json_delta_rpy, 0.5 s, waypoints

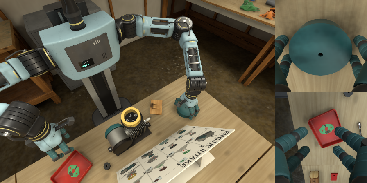R 411 -265 217, 0 0 -100, 100 0 0, 41, tips 18 -29 131, 19 29 131, -19 28 131, -19 -29 131. L 494 319 22, 0 0 -100, -100 0 0, 102, tips 19 59 131, 19 -59 131, -19 -59 131, -19 59 131. Base. Camera 706 -87 723, -54 28 -79, 54 84 -7

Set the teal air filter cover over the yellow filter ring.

{"right": {"thumb": {"thumb_x": 0.0, "thumb_y": -0.2, "thumb_z": 0.0}, "index": {"index_x": 0.0, "index_y": -0.1, "index_z": 0.0}, "middle": {"middle_x": 0.0, "middle_y": 0.2, "middle_z": -0.2}, "ring": {"ring_x": 0.0, "ring_y": -0.1, "ring_z": -0.2}}, "left": {"position": {"x": 0.0, "y": -0.1, "z": -0.2}, "rotation": {"roll": 0.0, "pitch": -0.1, "yaw": 0.0}, "grip": 0.74, "thumb": {"thumb_x": 0.0, "thumb_y": -9.2, "thumb_z": 0.7}, "index": {"index_x": 0.0, "index_y": 11.7, "index_z": 1.2}, "middle": {"middle_x": 0.0, "middle_y": 10.2, "middle_z": 1.2}, "ring": {"ring_x": 0.0, "ring_y": -10.6, "ring_z": 1.2}}, "base": {"forward": 0.1, "left": 0.0, "turn_left": 0.0}}
